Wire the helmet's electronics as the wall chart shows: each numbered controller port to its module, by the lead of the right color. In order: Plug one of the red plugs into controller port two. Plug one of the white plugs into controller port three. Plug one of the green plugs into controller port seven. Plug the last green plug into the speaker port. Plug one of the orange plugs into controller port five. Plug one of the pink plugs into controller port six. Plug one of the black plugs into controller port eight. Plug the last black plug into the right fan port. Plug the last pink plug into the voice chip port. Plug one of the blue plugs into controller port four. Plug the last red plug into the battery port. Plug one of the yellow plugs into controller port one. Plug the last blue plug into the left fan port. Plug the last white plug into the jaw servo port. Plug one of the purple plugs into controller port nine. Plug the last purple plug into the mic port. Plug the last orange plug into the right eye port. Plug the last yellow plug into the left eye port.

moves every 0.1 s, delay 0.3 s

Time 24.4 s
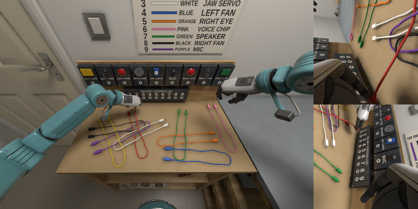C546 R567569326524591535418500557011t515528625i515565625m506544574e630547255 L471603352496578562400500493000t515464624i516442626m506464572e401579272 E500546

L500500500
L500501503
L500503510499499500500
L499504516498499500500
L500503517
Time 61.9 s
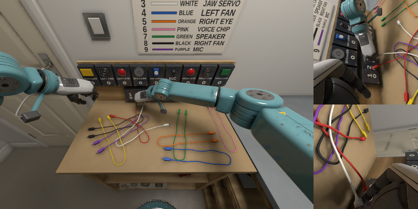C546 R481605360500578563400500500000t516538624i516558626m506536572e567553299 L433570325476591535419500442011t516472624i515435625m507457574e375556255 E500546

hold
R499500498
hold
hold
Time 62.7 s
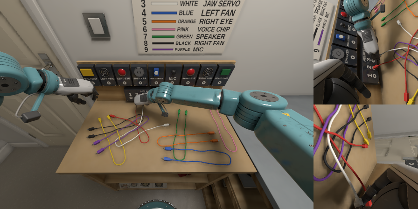C546 R480605358497577564400500495000t516538624i516558626m506536572e569553298 L433570325475591535419500442011t516472624i515435625m507457574e375556255 E500546

R501500509
R502500507
R501500504500500499500
hold
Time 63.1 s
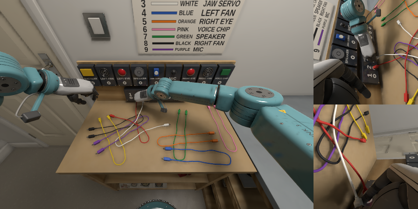C546 R480605362497579562400500496000t516538624i516558626m506536572e565551299 L433570325475591535419500442011t516472624i515435625m507457574e375556255 E500546

hold
hold
hold
R503500505500499500500
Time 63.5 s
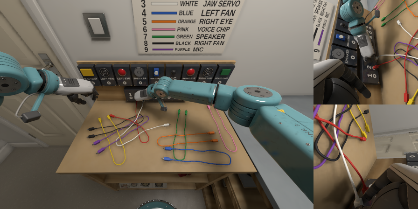C546 R480605363498579562400500496000t516538624i516558626m506536572e565550299 L433570325476591535419500442011t516472624i515435625m507457574e375557255 E500546

R504501508500498500500
R505501509500498500500
R506501510501498500500
R506500510
R505499509
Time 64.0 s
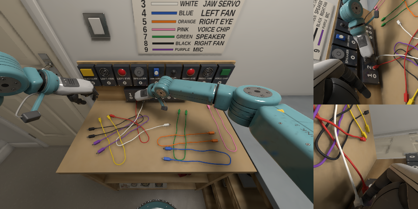C546 R480605364496579561400500494000t517538624i516558626m506536572e564551300 L433570325476591535419500442011t516472624i515435625m507457574e375557255 E500546

R504500509
R503501509
R502501508500502500500
R502501506501503500500
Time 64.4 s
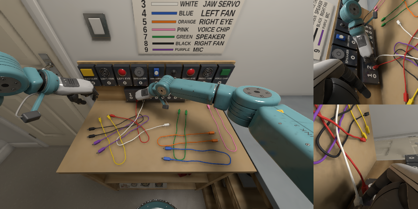C546 R481604365495579561400500491000t518538624i516558626m506536572e564551300 L433570325476591535419500442011t516472624i515435625m507457574e375557255 E500546

R503503506
R504504505501501499500
R505503505500500499500
R505503504500499499500
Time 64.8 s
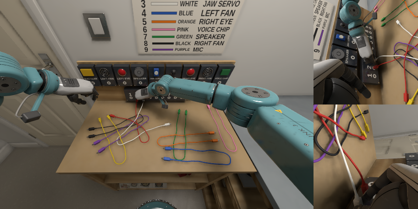C546 R480605366496579561400500493000t518538624i516558626m506536572e563551300 L433570325475591535419500442011t516472624i515435625m507457574e375557255 E500546

R503502501500501500500
R500501498500503500500
R499500498
hold
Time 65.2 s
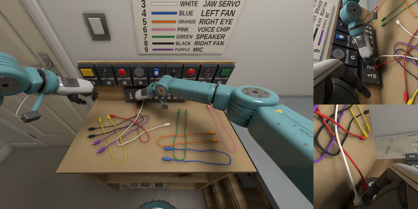C546 R480605365495579561400500492000t518538624i516558626m506536572e564551299 L433570325476591535419500442011t516472624i515435625m507457574e375557255 E500546

hold
Rt501521491i504477490
Rt500507498i501492498
R500500498t500499500i499500500
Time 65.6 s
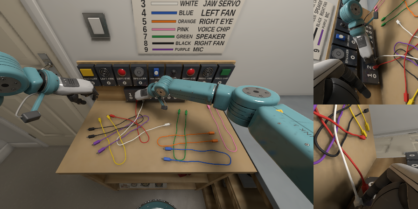C546 R480605365497579561400500495000t517538624i516558626m506536572e564551299 L433570325475591535419500442011t516472624i515435625m507457574e375556255 E500546

Rt500499500i499501500e500496501
Rt500499499i499501499
Rt501498499i500502499
Rt500495500i499505499m500501501
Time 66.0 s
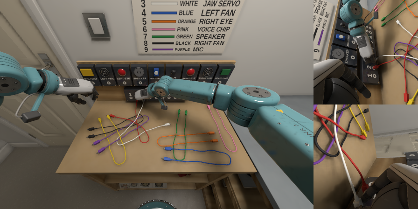C546 R480605364497579561400500495000t516536624i516561627m506536572e564550299 L433570325475591535419500442011t516472624i515435625m507457574e375556255 E500546

Rt500492500i500506499m500503502
Rt499494501i499504500m501503501
Ri499501500m500504503
Ri500499500m500504502
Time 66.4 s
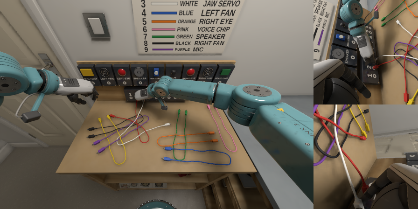C546 R480605364497579561400500495002t516533624i515564625m506536572e564550299 L433570325475591535419500442011t516472624i515435625m507457574e375556255 E500546

hold
R500499499
R500492494t500501500m500502500
R502484486500502499500
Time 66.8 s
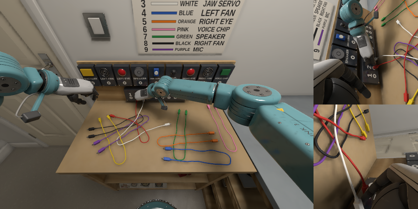C546 R480605364497579561400500495011t515528625i515566625m506541575e564550299 L433570325475591535419500442011t516472624i515435625m507457574e375556255 E500546

R509480475497512499500e520495499
R517481466494523500500
R524488467493532502500
R528497471493537503500
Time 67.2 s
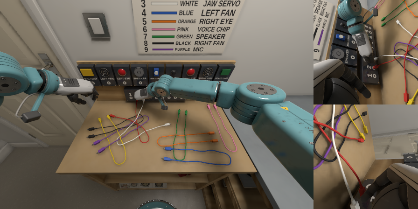C546 R482599358502580560400501502011t516528625i515566625m506543575e569547299 L433570325476591535419500442011t516472624i515435625m507457574e375556255 E500546

R530503473492539504500
R531505473492540504500
R531505474493540505500e501510497
R532506474494539506500e502510497
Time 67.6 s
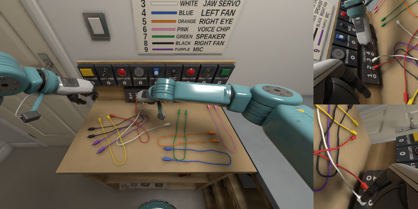C546 R494597344525586544413499550011t516528625i515566625m506543575e575551298 L433570325476591535419500442011t516472624i515435625m507457574e375556255 E500546

R531508475495537506500
R528511478495533506500
R518514485497521504500
R508516493498509501500
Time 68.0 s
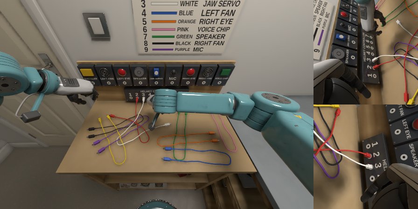C546 R507599334534592522448499585011t516528625i515566625m506543575e577556296 L433570325476591535419500442011t516472624i515435625m507457574e375557255 E500546

R502511498499503499500
hold
hold
hold
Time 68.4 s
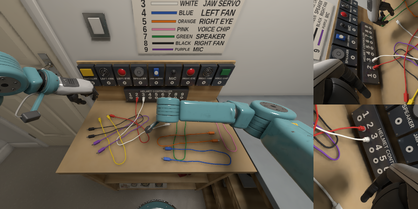C546 R513604329533594509472500596011t516528625i515566625m506543575e577561294 L433570325475591535419500442011t516472624i515435625m507457574e375556255 E500546

R500508499500501500500
R499516498500502501500
R499519498
R500517499
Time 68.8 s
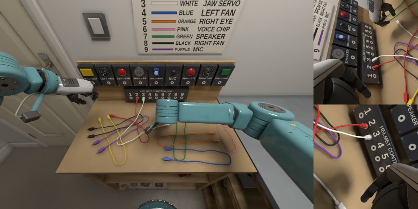C546 R513605329533594509473500596011t516528625i515566625m506543575e577562294 L433570325475591535419500442011t516472624i515435625m507457574e375556255 E500546

R500515499e499504498
R500513500
R500509500500500500500
R500507500
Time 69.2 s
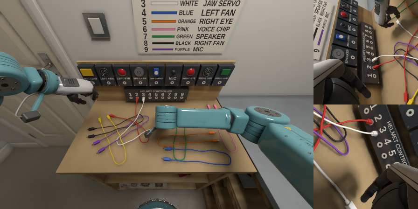C546 R513612328533594509474500597011t516528625i515566625m506543575e577565293 L433570325475591535419500442011t516472624i515435625m507457574e375556255 E500546

hold
hold
R501503500
hold
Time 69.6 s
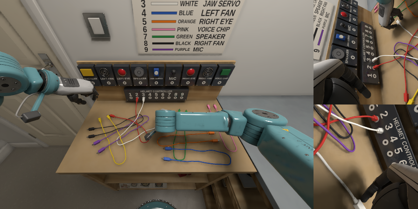C546 R513616328533594509474500597011t515528625i515565625m506543575e576566293 L433570325475591535419500442011t516472624i515435625m507457574e375557255 E500546

Rt501503500i500498501
Rt501506500i500496500
Ri500495500
Rt500506500i500493500
Rt501506500i501494500
Rt500506499i501492499
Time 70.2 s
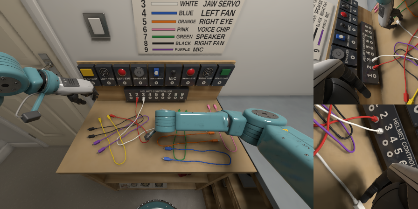C546 R513615328533594509474500597006t515531625i515563626m506543575e576566293 L433570325475591535419500442011t516472624i515435625m507457574e375557255 E500546

Rt500506499i501491499m500500499
Rt500506498i501491497
Rt502516494i503481492m500500497
Rt503525489i505472487m500500497
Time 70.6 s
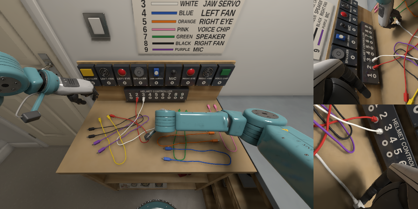C546 R512615328533594509474499597000t515536625i515560627m506543574e576566293 L433570325476591535419500442011t516472624i515435625m507457574e375557255 E500546

Rt504528487i506470485m500500497
Rm500500497
Rm500500497
Rm500500497
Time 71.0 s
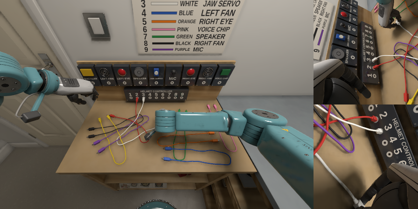C546 R513615328533594510474499597000t515538624i516559626m506544571e576566293 L433570325475591535419500442011t516472624i515435625m507457574e375557255 E500546

Rm500500497
Rm499495500
Rt503526488i504476490m499495500
Rm499496501
Rm500497502
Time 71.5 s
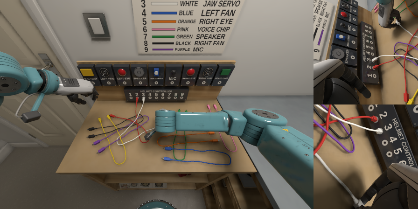C546 R513615328533594509474499597000t515538624i516559626m506544568e576566293 L433570325475591535419500442011t516472624i515435625m507457574e375556255 E500546

Rm500497503
Rt506524489m500497503
hold
hold
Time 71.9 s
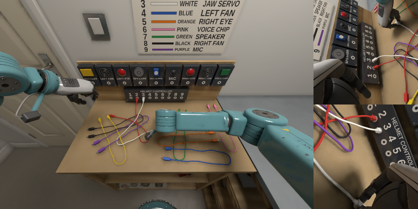C546 R513615329533594510475499597000t513540623i519559626m505538570e577566293 L433570325475591535419500442011t516472624i515435625m507457574e375557255 E500546

hold
hold
R497499496499503500500
R494494491499508500500
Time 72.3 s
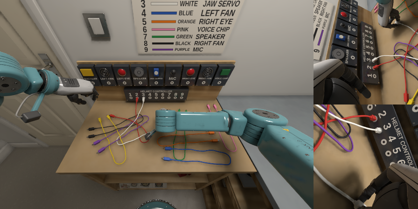C546 R513615329533594510475499597000t512540623i519559626m505535572e577566293 L433570325475591535419500442011t516472624i515435625m507457574e375557255 E500546

R488492483499522500500
R483495474499534500500e452495508
R480498470499538500500e447464517
R482497473500537499500e448448516
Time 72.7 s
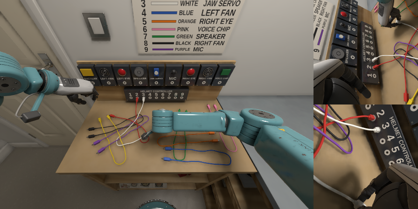C546 R511613324534594503490500600000t512540623i520559627m505535572e570568293 L433570325475591535419500442011t516472624i515435625m507457574e375556255 E500546

R484497473500539499500i500477490e449453507
R483497470500541499500i500478491e451466499
R482498468500543499500i501478491e456477494
R481498467500544500500e464487492
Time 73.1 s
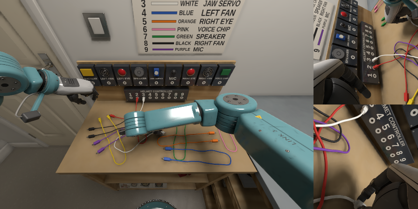C546 R503613311530594485544501590000t512540623i518560626m505535572e548552298 L433570325475591535419500442011t516472624i515435625m507457574e375557255 E500546

R482499468500542500500e473495491
R484501470500539500500e482503492
R488505478500528500500
R494510489499514500500
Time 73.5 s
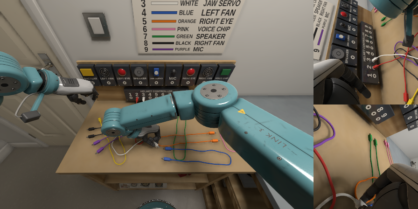C546 R495612297516594470588500547000t513542623i515562627m505535572e533545295 L433570324475591535419500442011t516472624i515435625m507457574e375556255 E500546

R498509497
hold
hold
Rt504521490i504477491
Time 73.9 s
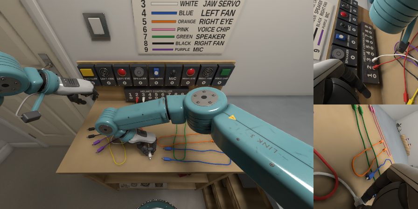C546 R491615291508594467597500522000t515541623i515561627m505535572e530549293 L433570325475591535419500442011t516472624i515435625m507457574e375556255 E500546

Rt502510496i502489497
Rt500499500i500501500
hold
Rt500499500i500501500
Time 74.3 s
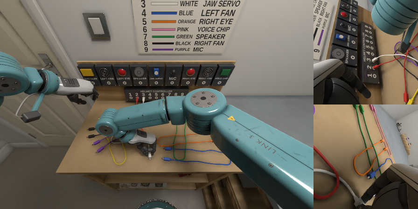C546 R491615291508594467597500523000t515541623i515562627m505535572e530549293 L433570325475591535419500442011t516472624i515435625m507457574e375556255 E500546

Rt500498500i500501500
Rt500497500i499503500
Rt500491501i499505499m500503502
Ri499503498m501504501
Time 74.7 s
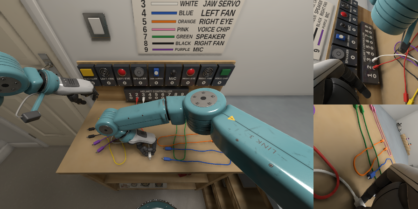C546 R491615291508594467597500523000t515538623i515564627m505535572e530549293 L433570325475591535419500442011t516472624i515435625m507457574e375556255 E500546

Ri500500499m501503501
Rt500497500m500505501
Rt500498500i500498500m500504501
Rm500504501
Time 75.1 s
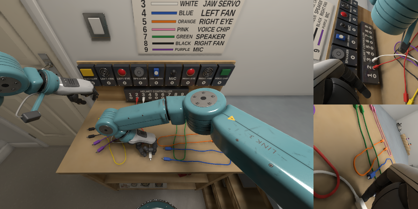C546 R491615291508594467597500523008t515530624i515567626m506539573e530549293 L433570325475591535419500442011t516472624i515435625m507457574e375557255 E500546

hold
R500499500i500499500
hold
hold
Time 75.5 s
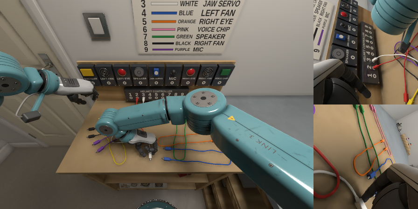C546 R491615291508594467597500523011t515529624i515566626m506543574e530549293 L433570325475591535419500442011t516472624i515435625m507457574e375557255 E500546

R500497500
R500492500
R500484500e501487503
R500478500e501480504
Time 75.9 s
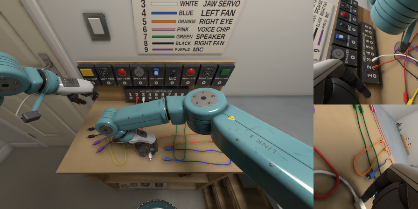C546 R491615291508594467597500523011t515529624i515566626m506543574e530549293 L433570325475591535419500442011t516472624i515435625m507457574e375557255 E500546

R500478500e501480503
R500484500e501486501
R500491500e500492500
hold
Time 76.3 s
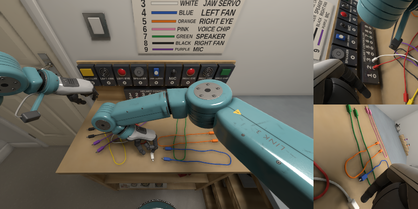C546 R491606291508594467597500523011t515529624i515566626m506543574e531542294 L433570324476591535419500442011t516472624i515435625m507457574e375556255 E500546

hold
hold
hold
hold
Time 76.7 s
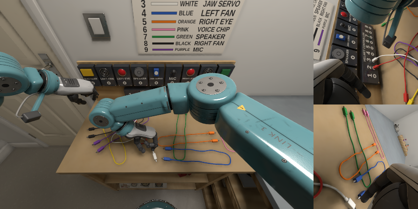C546 R491604291508594467597500523011t515529624i515566626m506543574e531540294 L433570325475591535419500442011t516472624i515435625m507457574e375557255 E500546

hold
hold
hold
hold
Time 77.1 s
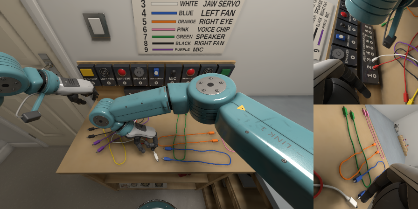C546 R491604291508594467597500523011t515529624i515566626m506543574e531540294 L433570325475591535419500442011t516472624i515435625m507457574e375557255 E500546

hold
hold
R507497503500494500500 L510504502500503500500
R517492508500485500500 L523508505501506501500
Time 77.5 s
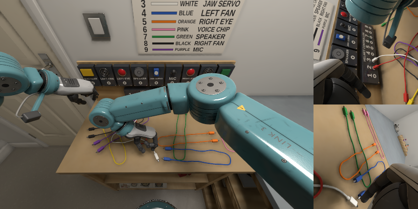C546 R491604291508594467597500523011t515529624i515566626m506543574e531540294 L433570325475591535419500442011t516472624i515435625m507457574e375557255 E500546

R530487514499474500500 L540514510502510501500
R539482518498465499500 L552519513503514501500
R544480520498460499500 L559521514503516502500
R546479520499458499500 L561521514503516502500
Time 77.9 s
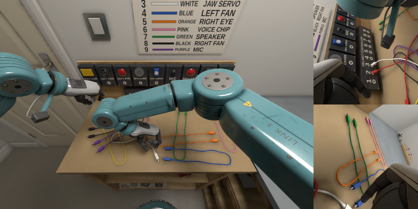C546 R499601294515594469590500543011t515529624i515566626m506543574e537536297 L443574327478590538414500449011t516472624i515435625m507457574e380561261 E500546

R546479520499458498500 L561522514504516501500
R546479520499459498500 L561522514504516500500
R547479519499459498500 L560522514504516500500
R548479518499459498500 L560522514504517500500
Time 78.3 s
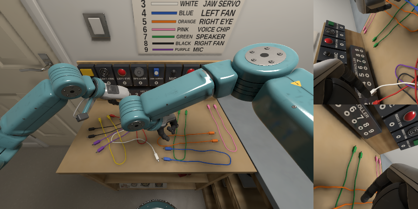C546 R518592304532593482549500587011t515529624i515566626m506543574e558523300 L469583334485588546405500470011t516472624i515435625m507457574e396570275 E500546

R548479518500459498500 L560522515504517500500
R548480518500459498500 L560522515503516500500
R548480518500459498500 L559521515503516499500
R547481518500460499500e577512427 L557520514504515499500
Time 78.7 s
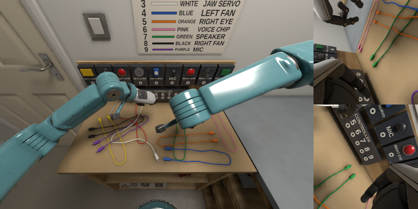C546 R539583313539592504490500600011t515529624i515566626m506543574e591513291 L495592340497585553400500495011t516472624i515435625m507457574e414574283 E500546

R543482516500464499500e559517430 L551519513504514499500
R539484515501467499500e540521441 L545517512503513499500
R531487513501474499500e524518459 L536514510502510499500
R522491510501482500500e513512475 L525510508502507499500
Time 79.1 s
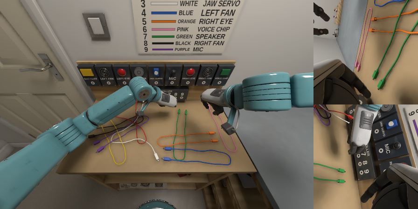C546 R558575321532591525437501578011t515529624i515566626m506543574e624517263 L520600346509582556401500517011t516472624i515435625m507457574e433574289 E500546

R512494506501489500500e506506487 L513505505
Re502501495 L504502502500501499500
R501500500
hold
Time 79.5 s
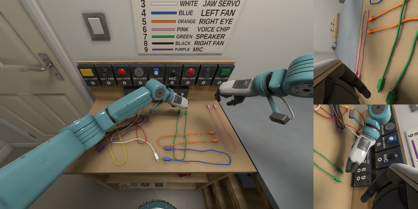C546 R567571326524591535418500557011t515529624i515566626m506543574e631523250 L532605350516581557404500528011t516472624i515435625m507457574e445572290 E500546

hold
L500507500501499500500
L500519499502496500500
L500525499
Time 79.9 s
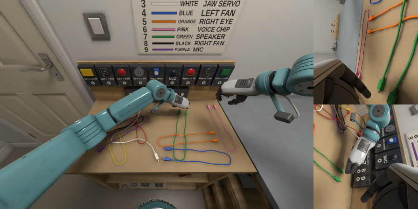C546 R568571326524591535417500556011t515529624i515566626m506543574e631523250 L532605350517581556404500528011t516472624i515435625m507457574e445572290 E500546

L500520500
L500514500
L500510500
L500507500
